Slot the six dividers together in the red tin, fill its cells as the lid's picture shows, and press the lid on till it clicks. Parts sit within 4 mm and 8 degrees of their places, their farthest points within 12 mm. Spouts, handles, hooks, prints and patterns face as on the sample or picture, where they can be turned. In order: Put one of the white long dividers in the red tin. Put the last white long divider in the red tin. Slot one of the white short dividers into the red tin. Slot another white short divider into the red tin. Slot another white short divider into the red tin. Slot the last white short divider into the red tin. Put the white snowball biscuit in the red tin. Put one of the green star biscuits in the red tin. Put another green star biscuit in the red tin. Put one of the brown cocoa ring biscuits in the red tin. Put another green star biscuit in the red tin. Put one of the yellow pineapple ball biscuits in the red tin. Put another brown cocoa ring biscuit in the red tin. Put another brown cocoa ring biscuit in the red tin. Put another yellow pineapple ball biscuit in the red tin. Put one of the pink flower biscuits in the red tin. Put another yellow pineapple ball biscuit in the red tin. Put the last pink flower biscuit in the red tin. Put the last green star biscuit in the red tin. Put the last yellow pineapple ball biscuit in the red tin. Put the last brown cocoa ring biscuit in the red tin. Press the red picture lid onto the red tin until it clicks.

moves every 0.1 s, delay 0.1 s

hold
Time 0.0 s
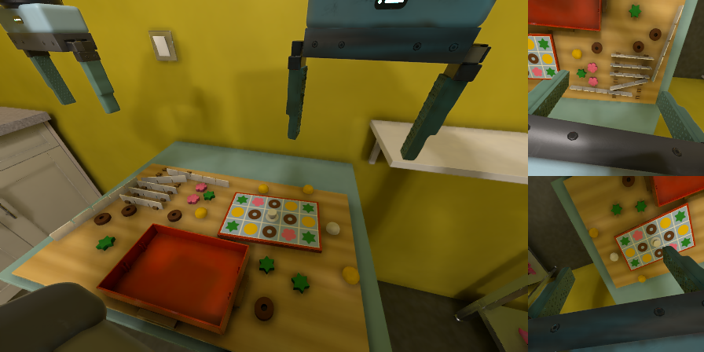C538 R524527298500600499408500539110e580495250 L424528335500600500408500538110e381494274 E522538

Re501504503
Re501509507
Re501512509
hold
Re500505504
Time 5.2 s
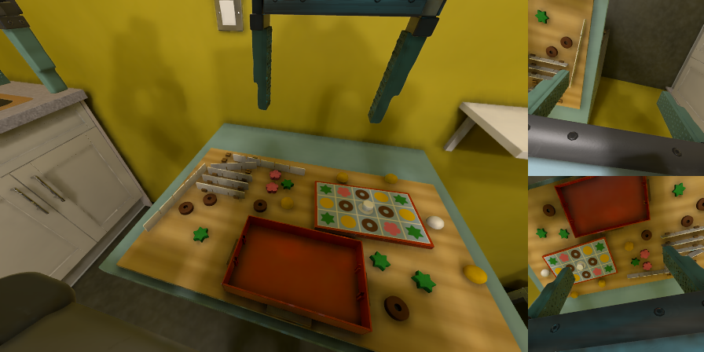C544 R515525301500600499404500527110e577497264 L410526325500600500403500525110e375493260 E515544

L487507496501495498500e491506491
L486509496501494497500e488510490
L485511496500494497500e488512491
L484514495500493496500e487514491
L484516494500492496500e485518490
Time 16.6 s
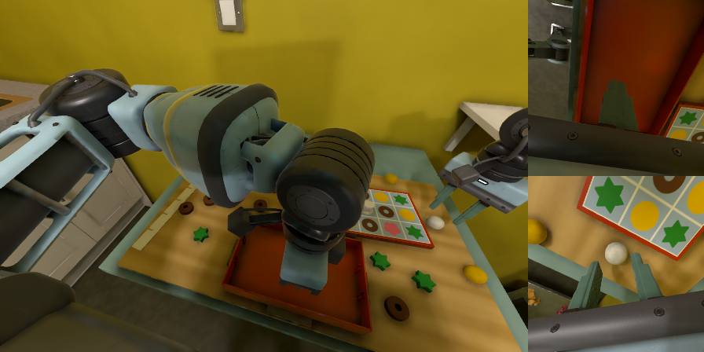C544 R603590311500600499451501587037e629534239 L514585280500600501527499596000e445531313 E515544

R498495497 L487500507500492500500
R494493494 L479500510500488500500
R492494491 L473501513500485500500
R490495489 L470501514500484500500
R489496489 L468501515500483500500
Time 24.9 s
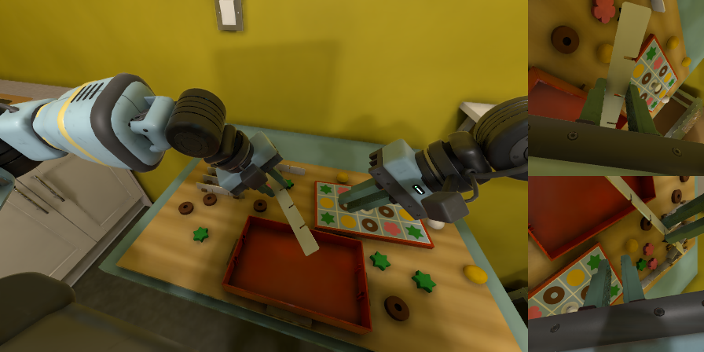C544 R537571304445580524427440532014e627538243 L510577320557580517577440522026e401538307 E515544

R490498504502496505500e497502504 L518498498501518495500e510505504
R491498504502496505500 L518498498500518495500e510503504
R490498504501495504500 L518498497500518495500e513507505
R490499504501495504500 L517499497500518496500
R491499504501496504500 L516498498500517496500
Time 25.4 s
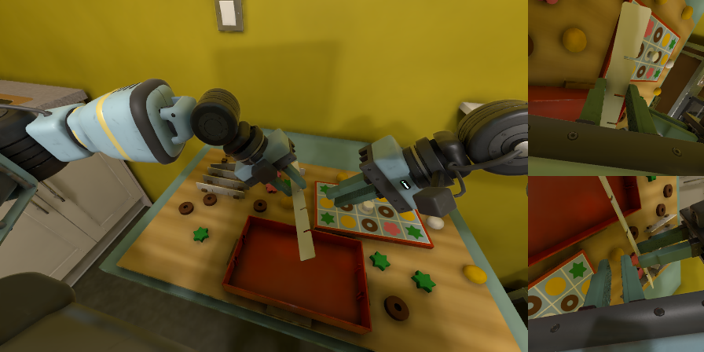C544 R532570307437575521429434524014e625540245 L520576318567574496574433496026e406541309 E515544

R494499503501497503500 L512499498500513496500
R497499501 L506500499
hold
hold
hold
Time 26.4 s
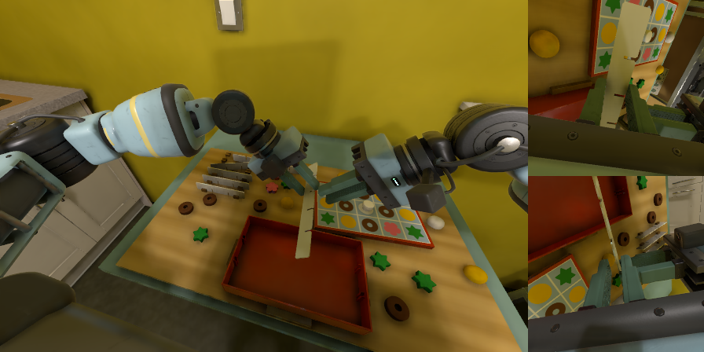C544 R529570308432571519432430520014e623543247 L525576317568571481568429481026e413547311 E515544

hold
R500501501500499500500
R498504501501498501500
R494508502501498501500
R491510503
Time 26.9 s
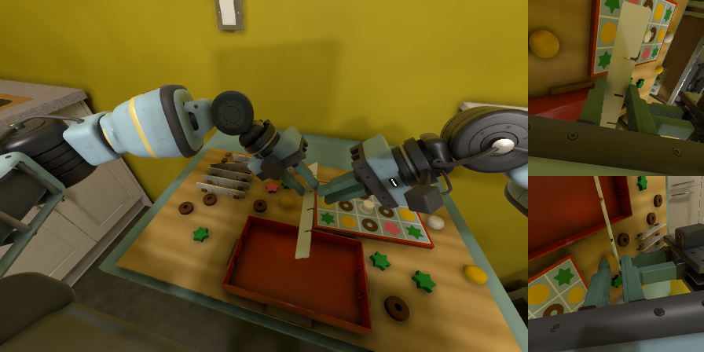C544 R528571308431570518432429518014e623543248 L525576317569570481568429481026e413547311 E515544

R490510503
R490510502
R492508502
R495504501
hold
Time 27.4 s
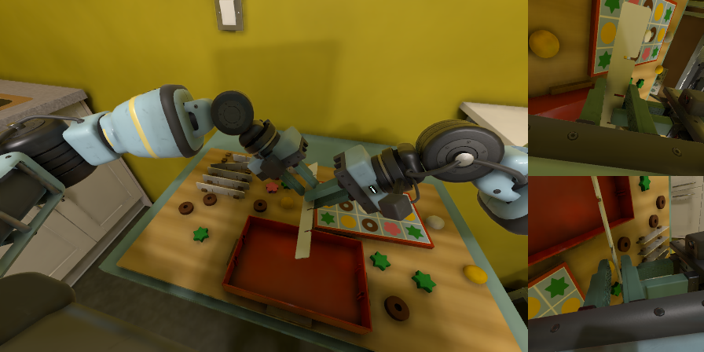C544 R524576309431570518432429518014e620546251 L525576317569570482568429481026e413547311 E515544

hold
R501500500500500500486
hold
hold
hold
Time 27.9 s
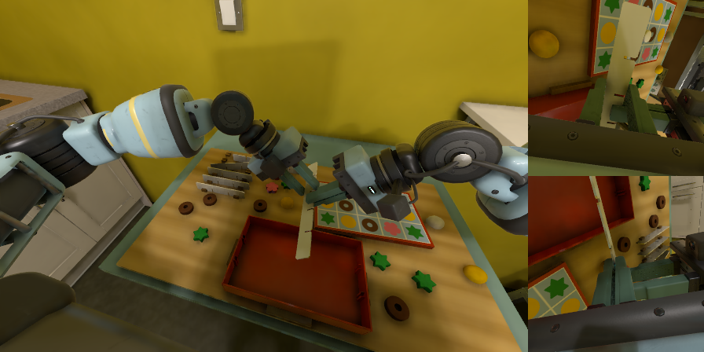C544 R523576310431570518432429518001e620546251 L525576317569570482568429481026e413547311 E515544

L500500500500500500510
hold
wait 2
L500499500
L496496501
L492491502
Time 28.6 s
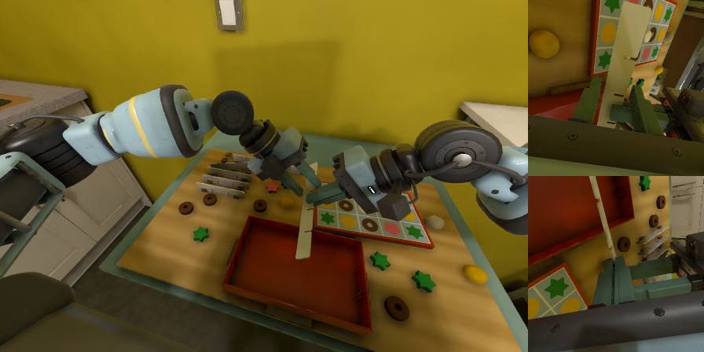C544 R523576310431570518432429518001e620546251 L525575317568570482568429481036e413547311 E515544

L487487503
L484485504500500501474
R499501499500503499500 L489490506500497502500e491489497
R499501497499507497500 L495497509501494503500
R498501495498511495500 L497501512501490505500
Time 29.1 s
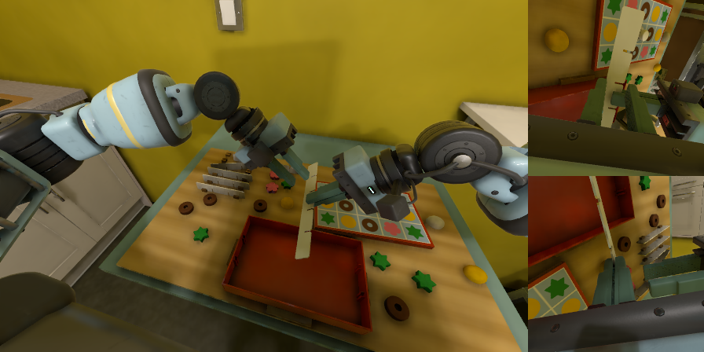C544 R523576310431570518432429519001e620546251 L520570319568571482569430481025e408543310 E515544

R498502493497513493500 L496503515501487507500
R498503492497515493500 L495504517501486508500
R498503492497516493500e494480505 L495506518501485508500
R498503491496516493500e492481507 L495506518500484508500
R498503491495516493500e489482509 L494506518500484508500
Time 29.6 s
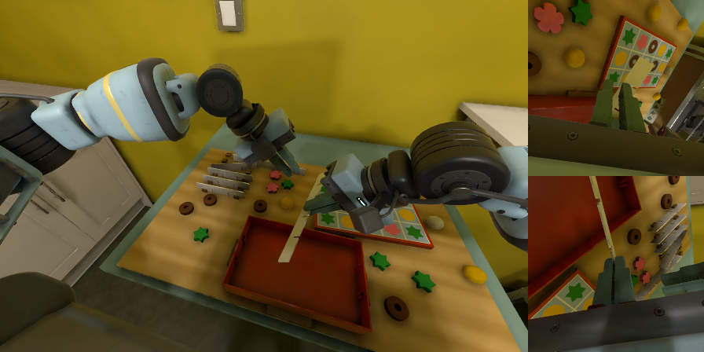C544 R522578306447579531432439540001e619537253 L517571328560580500580440499010e409538310 E515544

R498503491495517494500 L494507518499484508500
R498503491495517494500 L494509517499484508500
R498504490494517494500 L494509517498484508500
R498504490494516495500 L493508517498485508500e511490502
R498504490494516495500 L493509516497485508500
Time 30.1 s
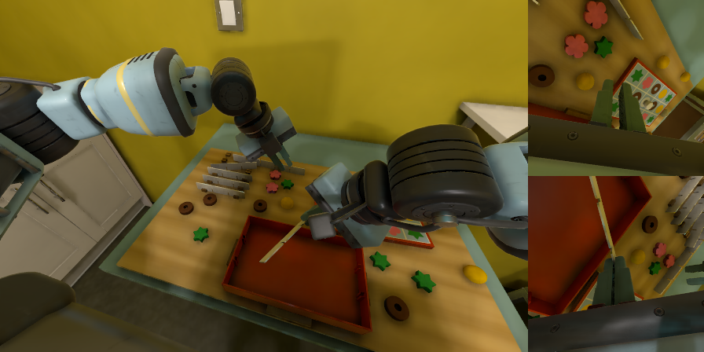C544 R521579301468588536442452566001e612529258 L514576338545588514584453526010e414533311 E515544

R497504489493516495500 L494509516497484507500
R497505489492516496500 L494510516497484507500
R497504489493517496500 L494509516496485507500
R498503488493517497500 L494508515495485507500
R497503489492516498500 L494508515495484506500
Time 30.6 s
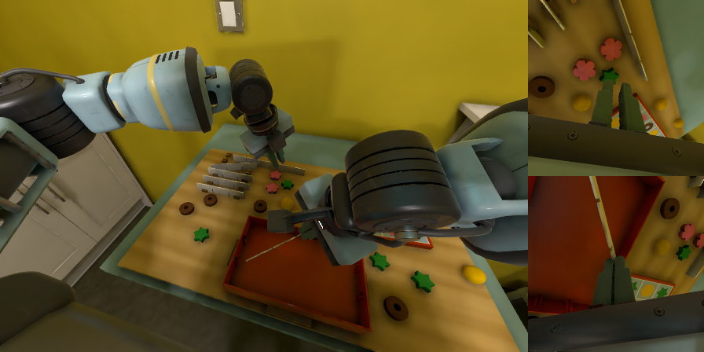C544 R519582295487594531462466586001e603524264 L510581347528594519578467552010e421531313 E515544

R497503489492516498500 L494508515495484506500
R496503488492516498500e485493506 L494508514495484506500e517496502
R496503488492516499500 L494507514495485505500
R496502488492516499500 L494505514494485505500
R496502488492516500500 L495504514493485505500
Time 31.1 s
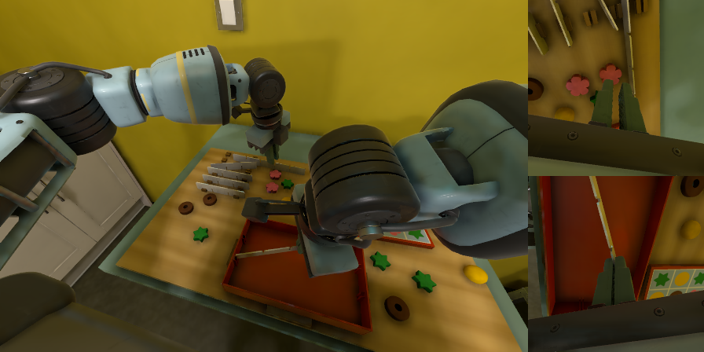C544 R518583288498598519490481598001e595520268 L507585355511598515562481576010e431530313 E515544

R496502488492516500500 L495505514493485504500
R495502488492515501500 L495504513494485503500
R495502489492514501500 L496504512494486503500
R497504492494511501500 L497506509495489503500
R498505495496508501500 L498508506497493502500
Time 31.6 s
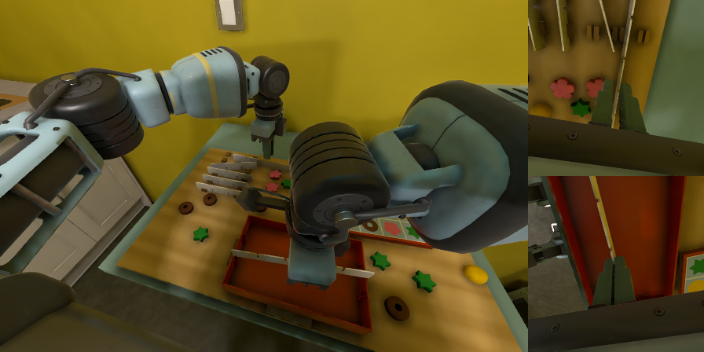C544 R515584282501600504520496598001e591521270 L504587362501600503538496592010e441532314 E515544

R499503497 L499505503499496501500
hold
R499500499500500500500 L500500500
hold
hold
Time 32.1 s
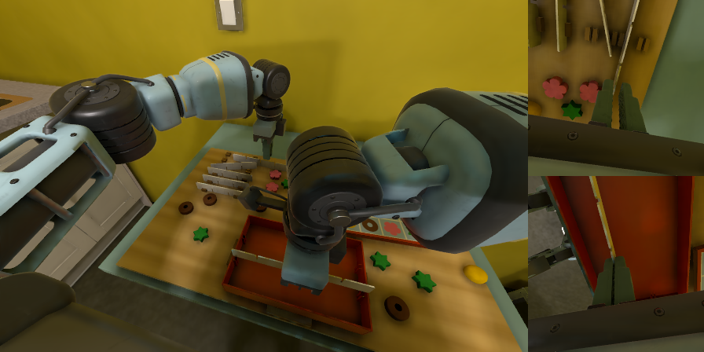C544 R514585280500600500527500596001e590522271 L503589363499600501532500595010e444534314 E515544

R500502501 L500503500
R500505501500500501500 L499505500
R500509500 L499506501500501499500
R501511500 L500506501
R500511500 L500505500
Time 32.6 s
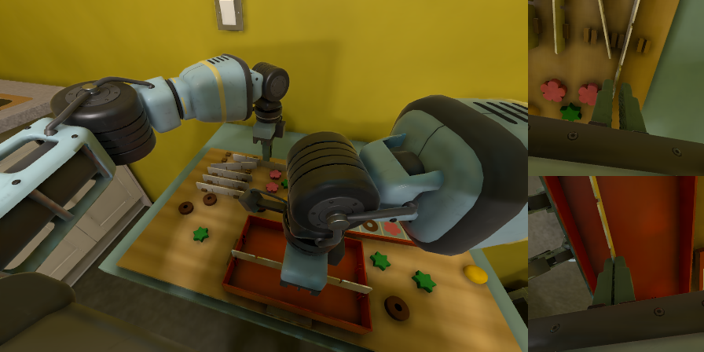C544 R514587280499600500527500596001e591524271 L503591364499600501532500595010e444535314 E515544

R500510500 L500505500
R500508500 L499505501
R500506500 L499505501
R500504500 L500504500
R500504500 L500504500
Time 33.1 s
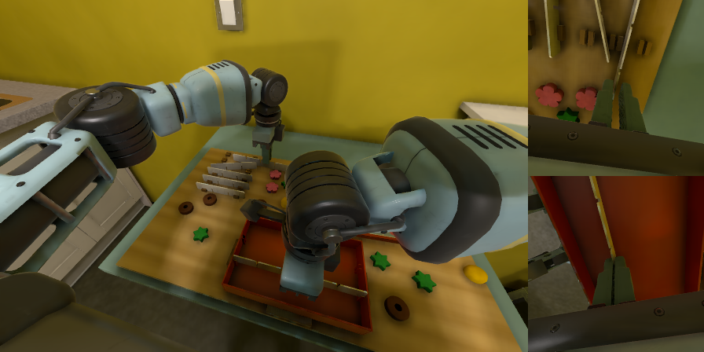C544 R514592280500600500527500596001e591527272 L503594364500600501532499595010e444536314 E515544

R500506500e499499500 L500504500
R500508500 L500504500e501498500
R500506500 L500503500
R500505500 L500502500
L500503499499500500500
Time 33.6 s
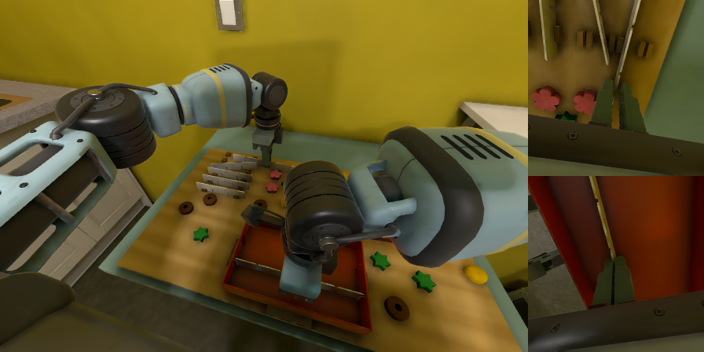C544 R514596280500600500527500596001e590527272 L503596364500600501532499595010e444536314 E515544

L500501500
hold
hold
R500500500
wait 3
R500500500500500500510 L500500500500500500491
hold
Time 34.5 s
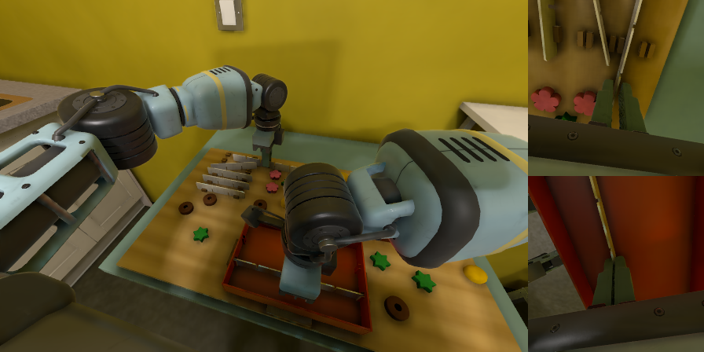C544 R514596280500600500527500596001e590527272 L503597364500600500532500595010e444537314 E515544

L500499500
R500492500 L500493500
R501483501 L500485500
R514480505500497500500 L501476495
R530482510500493500526 L502470489
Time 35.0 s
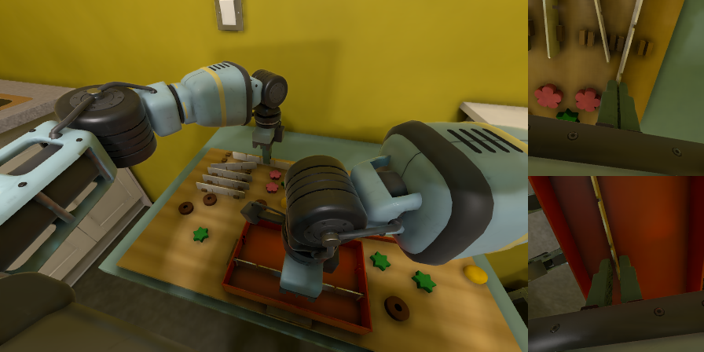C544 R515592280499600500527500596011e591526271 L503594364500600500532500595001e444535314 E515544

R542489514500490500500 L505476477
R548496517500488500500 L507487465500499500500e484486499
R549499518500487500500 L508496459
R549500517500487499500 L508499458500499500500
R549501517500487499500 L509501457499499500500
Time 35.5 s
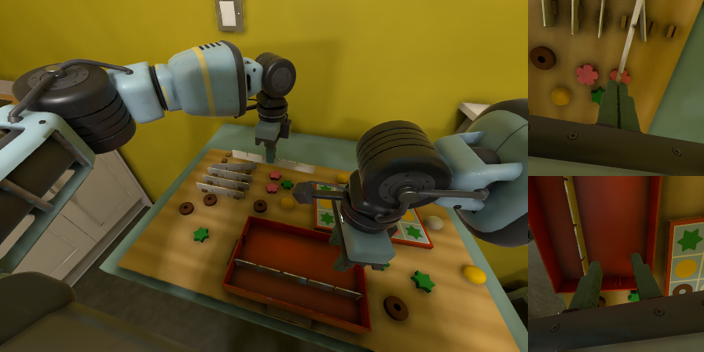C544 R537588288499600500508500600037e609527260 L506584350500600501532499595001e437529313 E515544

R549500518500487500500e525504476 L509500457499499500500e494494498
R549499518500487500500 L509501457e497492498
R549499517500487499500 L509500457500498500500
R549499517500487499500 L509500458
R549500518500487500500 L509500458499499500500
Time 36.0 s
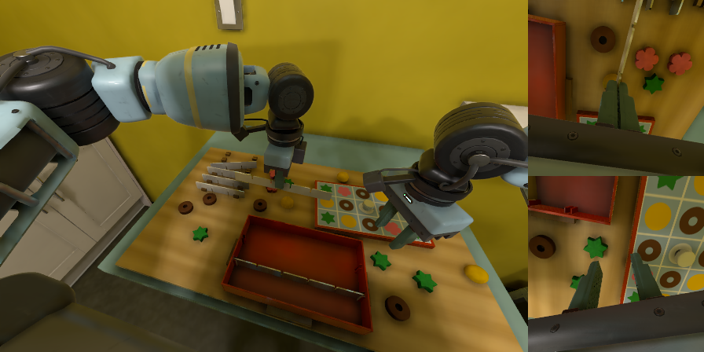C544 R564587297499600499483501599037e622530247 L511583325500600501529499596001e434525313 E515544

R549500518500487500500e511501484 L509501458
R549500517500487499500 L509500458499499500500
R548500517501488499500 L508500458
R545503516501488500500 L507502461500499500500
R535505513500490500500 L507503469e512495498
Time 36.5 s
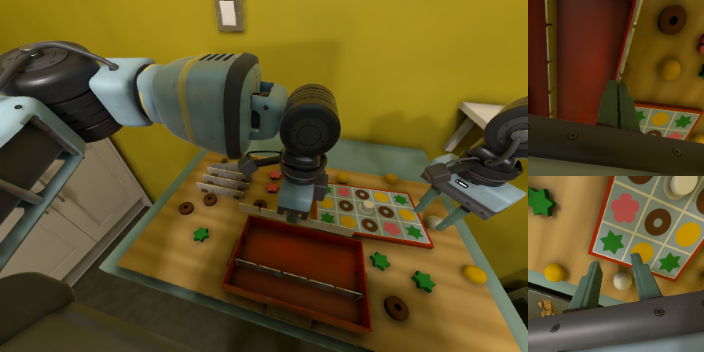C544 R591588307500600499460501592037e628533240 L515584302501600500528499596001e439523312 E515544

R523509509500494499500 L505504478
R512507505500497499500 L502503488
hold
R500501500
L500500500
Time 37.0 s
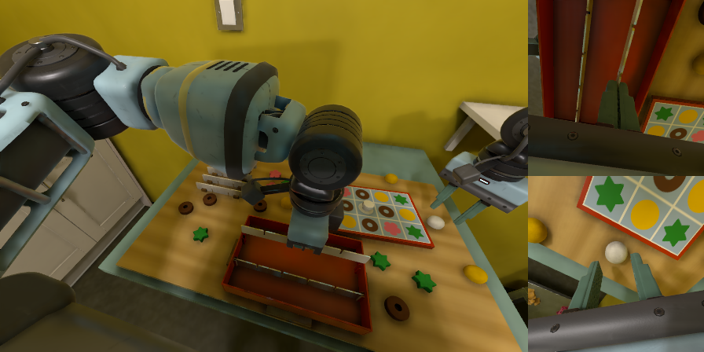C544 R603590311500600499451501587037e629535239 L518585292501600501527499596001e443522311 E515544

hold
L500502499
L500504499
L500507500
L500510500
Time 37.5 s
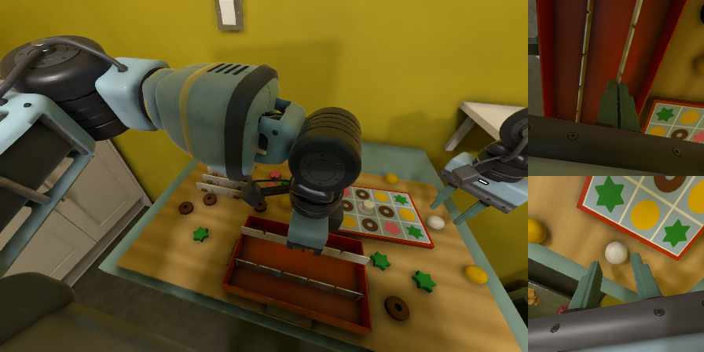C544 R603590311500600499451501587037e629535239 L518586292501600500527499596001e443522312 E515544

L500512500
L500512500
L500511500
L500508500500500502500
L501507499
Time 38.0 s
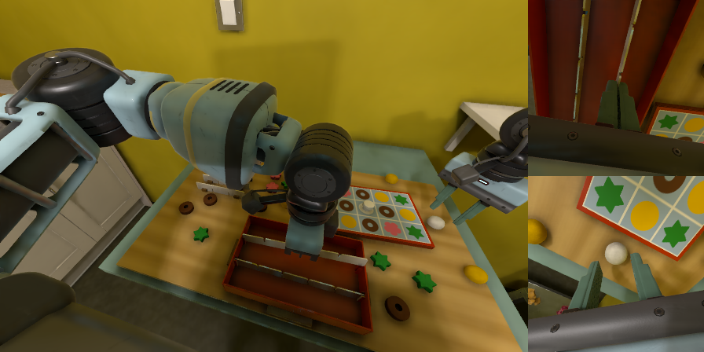C544 R603590311500600499451501587037e629535239 L518591292502600500527499596001e443525312 E515544

L501507499500500502500
L500509499
L500512499
L500515499
L500516500
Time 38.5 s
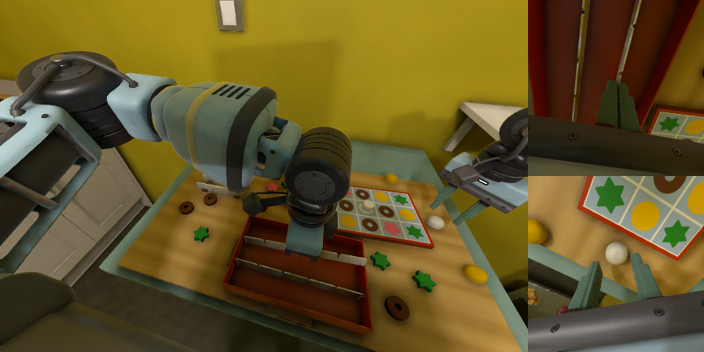C544 R603590311500600499451501587037e629535239 L518592292502600501526499596001e443526313 E515544

L500517500
hold
hold
L500510499
L501499500e502495499
L501483500
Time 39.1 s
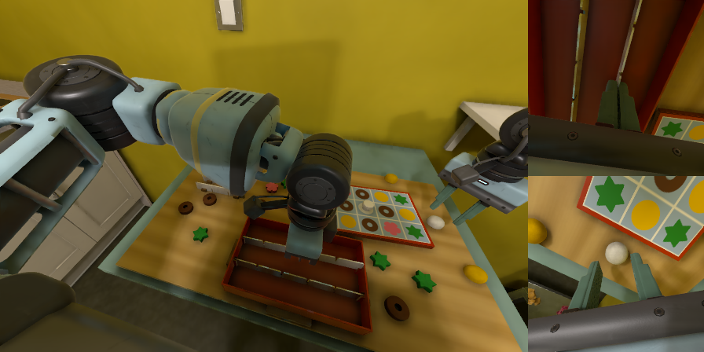C544 R603591311500600499451501587037e628535239 L517593292500600500527500596001e444527312 E515544

L500478499
L500479499
L500483500
L500490500
hold
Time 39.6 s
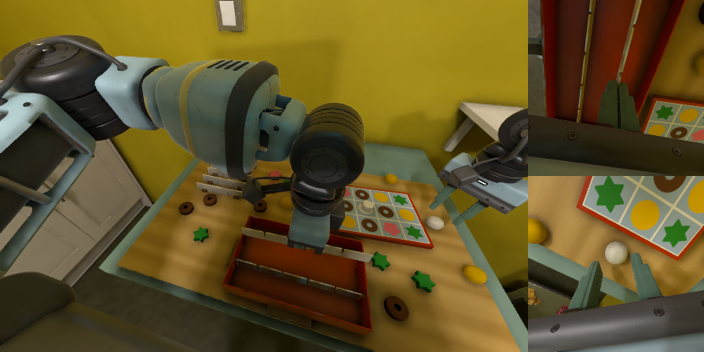C544 R603591311500600499451501587037e629535239 L518584292500600500527500596001e443522311 E515544

hold
hold
L500501501501500503500
L501503501502500506500
L501507500
L500510500501500502500
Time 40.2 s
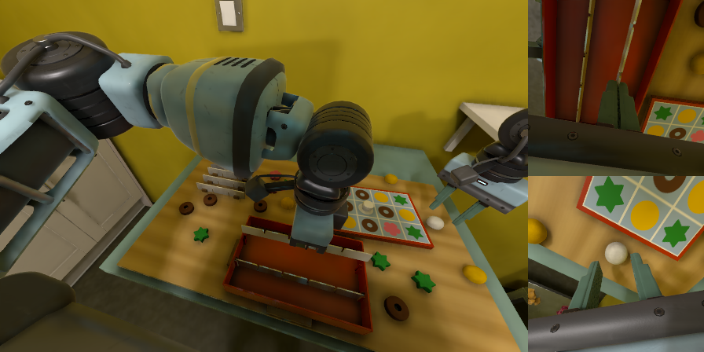C544 R603591311500600499451501587037e629535239 L518584292496600501527500596001e446521311 E515544

L499512500
L500512500500500500500
L500511500e500504501
L500510500e501501500
L500508500
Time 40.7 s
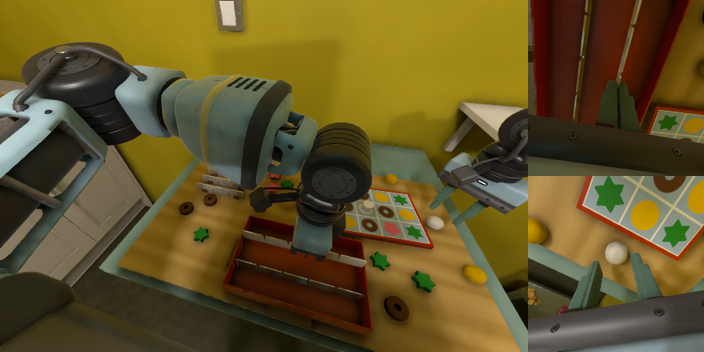C544 R603591311500600499451501587037e629535239 L518590292494600502527500596001e447524311 E515544

L500505500
L500505500
L500505500
R500500500 L500506500
L500507500
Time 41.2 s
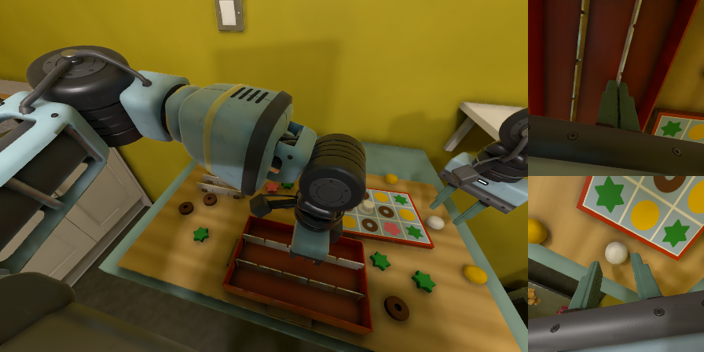C544 R603591311500600499451501587037e629535239 L518593292494600502527500596001e448525312 E515544

L500506500
L500505500
hold
hold
L500500500
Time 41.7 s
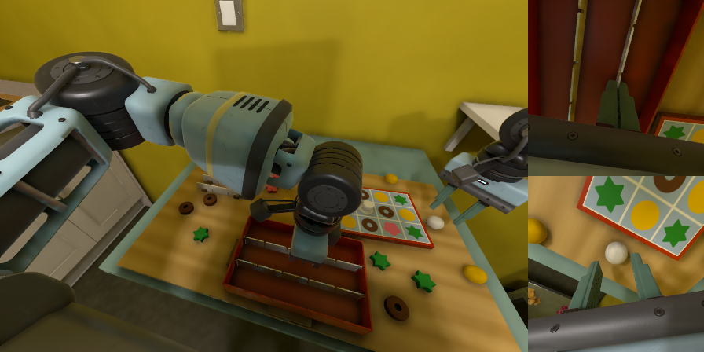C544 R603591311500600499451501587037e629535239 L518596292494600502527499596001e448526312 E515544

hold
hold
hold
L500500500500500500510
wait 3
L500497500
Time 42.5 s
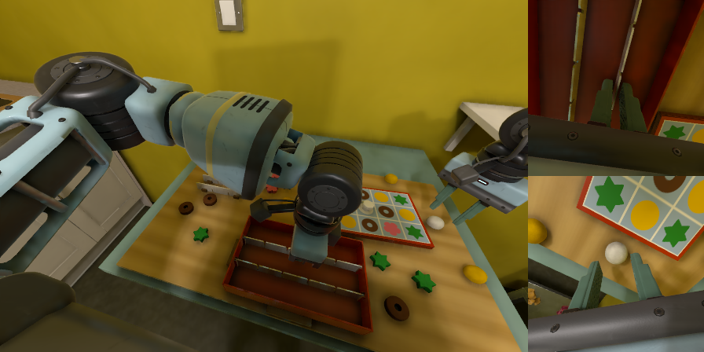C544 R603591311500600499451501587037e629535239 L518596292494600502527499596011e448526312 E515544

L500489500
L495482504
L484481515
L473485524499500499500
L467492530e458498501
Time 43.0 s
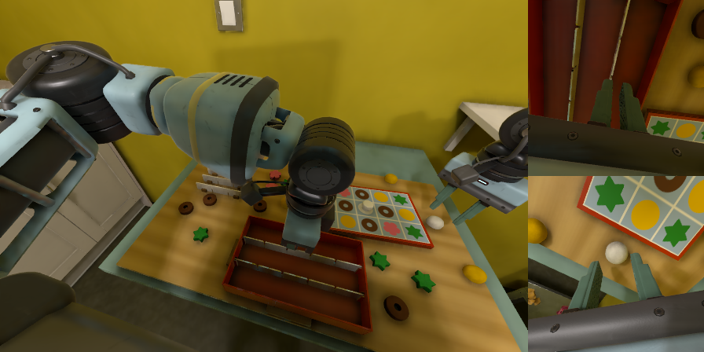C544 R603591311500600499451501587037e628535239 L513589296495600502527499596011e443523312 E515544

L464498533500500499500e456500499
L463500534500500499500
L463501534500500499500
L463501533500500499500
L463500533e465504492
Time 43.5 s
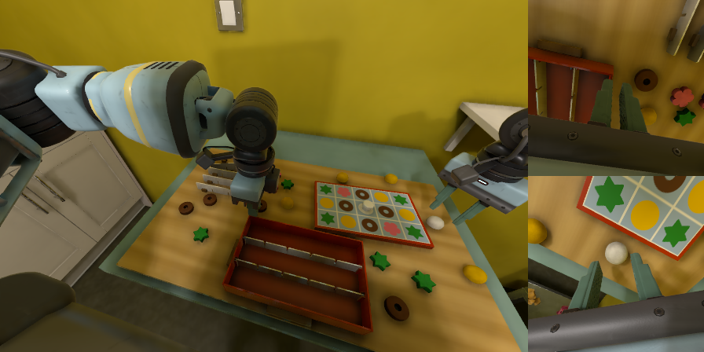C544 R603591311500600499451501587037e629535239 L493588314497600501527499596011e420525311 E515544

L463500534499500499500e469503491
L465500533
L466501531500500499500
L470503527
L477506520
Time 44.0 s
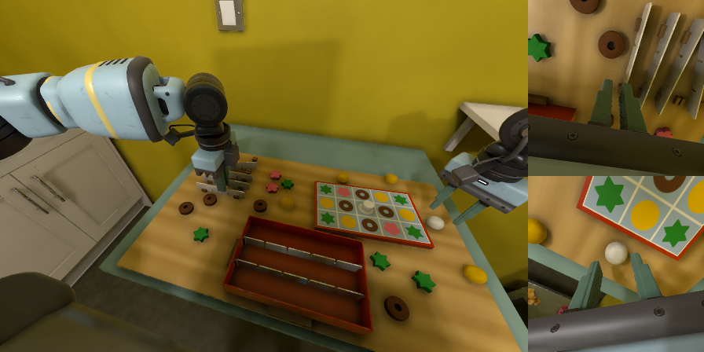C544 R603591311500600499451501587037e629535239 L475588331499600500527500596011e402528306 E515544

L486507513500499500500
L494504506
hold
hold
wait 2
L500508500500501500500
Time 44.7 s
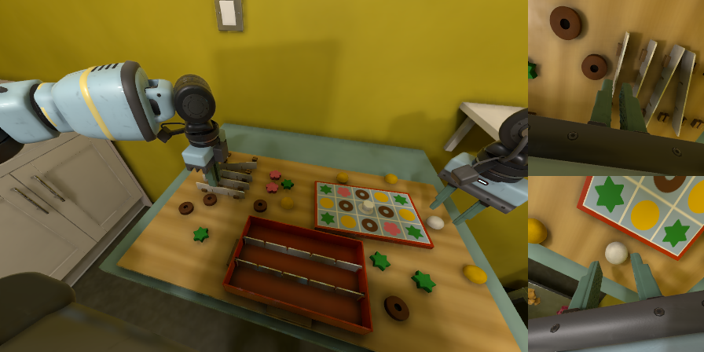C544 R603591311500600499451501587037e629535239 L468590337499600500526500597011e398531305 E515544

L499516500
L499517500e499504500
L500513500
hold
L500502500
